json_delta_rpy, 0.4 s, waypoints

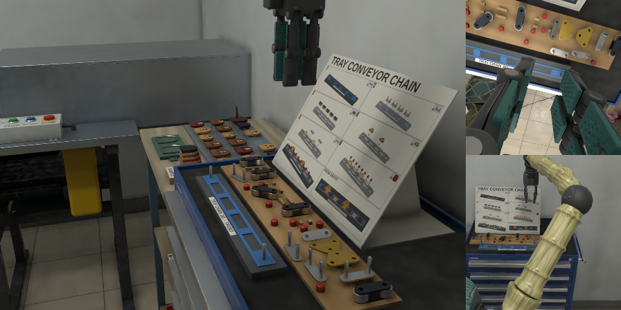R 785 -224 1261, -1 1 -100, 9 -100 -1, 30. Camera 568 -935 1400, 15 92 -35, 99 -17 -1

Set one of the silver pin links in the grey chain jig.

{"arm": {"position": {"x": 51.4, "y": -101.4, "z": -110.0}, "rotation": {"roll": -0.2, "pitch": -0.1, "yaw": 1.5}}}
